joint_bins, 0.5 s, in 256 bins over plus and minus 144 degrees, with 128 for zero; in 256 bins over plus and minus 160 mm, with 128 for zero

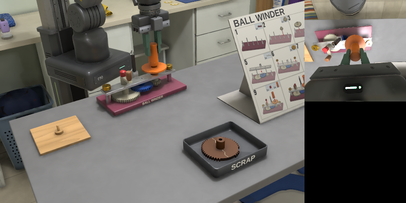R joints 4 26 94 0 60 13, 487 -97 147, 0 0 -100, 30 95 0, 28. Torso joints 487. Camera 1176 -895 543, -58 65 -48, 77 63 -7

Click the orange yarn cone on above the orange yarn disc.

128 128 128 128 128 128 162 128
